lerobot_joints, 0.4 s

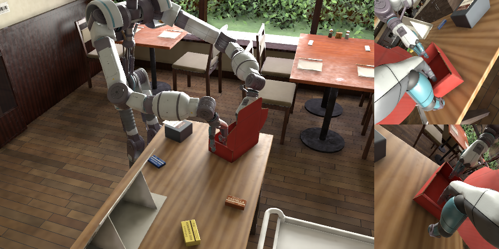R joints 61 23 -48 67 66 -73 -71, 818 -126 76, 25 -20 -95, -1 98 -21, 46, tips 21 12 152, 21 103 153, 9 55 93. L joints 72 32 -73 68 94 -52 -71, 812 116 71, 26 4 -97, -2 100 3, 37, tips 21 -19 153, 22 -97 155, 9 -55 93. Torso joints 554. Base. Camera 1674 -1233 1111, -59 60 -54, 72 69 -1
{"right_j1.pos": 61.4, "right_j2.pos": 23.3, "right_j3.pos": -47.5, "right_j4.pos": 66.6, "right_j5.pos": 65.9, "right_j6.pos": -72.9, "right_j7.pos": -71.0, "right_grip.pos": 39, "right_thumb_x.pos": 21.0, "right_thumb_y.pos": 12.4, "right_thumb_z.pos": 152.2, "right_index_x.pos": 21.2, "right_index_y.pos": 103.1, "right_index_z.pos": 153.1, "right_middle_x.pos": 8.8, "right_middle_y.pos": 54.6, "right_middle_z.pos": 93.4, "left_j1.pos": 71.8, "left_j2.pos": 32.3, "left_j3.pos": -73.4, "left_j4.pos": 68.0, "left_j5.pos": 93.9, "left_j6.pos": -52.4, "left_j7.pos": -70.9, "left_grip.pos": 31, "left_thumb_x.pos": 21.2, "left_thumb_y.pos": -18.5, "left_thumb_z.pos": 153.0, "left_index_x.pos": 21.6, "left_index_y.pos": -97.0, "left_index_z.pos": 154.6, "left_middle_x.pos": 8.7, "left_middle_y.pos": -54.7, "left_middle_z.pos": 93.1, "t1.pos": 553.5, "forward.pos": 0.0, "left.pos": 0.0, "turn_left.pos": 0.0}

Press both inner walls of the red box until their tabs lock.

{"right_j1.pos": 60.9, "right_j2.pos": 23.5, "right_j3.pos": -47.5, "right_j4.pos": 67.1, "right_j5.pos": 65.8, "right_j6.pos": -72.8, "right_j7.pos": -70.8, "right_grip.pos": 39, "right_thumb_x.pos": 21.2, "right_thumb_y.pos": 12.5, "right_thumb_z.pos": 152.2, "right_index_x.pos": 21.1, "right_index_y.pos": 103.2, "right_index_z.pos": 153.1, "right_middle_x.pos": 8.3, "right_middle_y.pos": 54.8, "right_middle_z.pos": 93.9, "left_j1.pos": 71.9, "left_j2.pos": 32.3, "left_j3.pos": -74.3, "left_j4.pos": 67.9, "left_j5.pos": 94.5, "left_j6.pos": -51.8, "left_j7.pos": -71.0, "left_grip.pos": 31, "left_thumb_x.pos": 21.3, "left_thumb_y.pos": -18.4, "left_thumb_z.pos": 153.9, "left_index_x.pos": 21.4, "left_index_y.pos": -96.8, "left_index_z.pos": 154.3, "left_middle_x.pos": 8.7, "left_middle_y.pos": -54.9, "left_middle_z.pos": 93.1, "t1.pos": 553.2, "forward.pos": -0.2, "left.pos": -0.1, "turn_left.pos": 0.0}
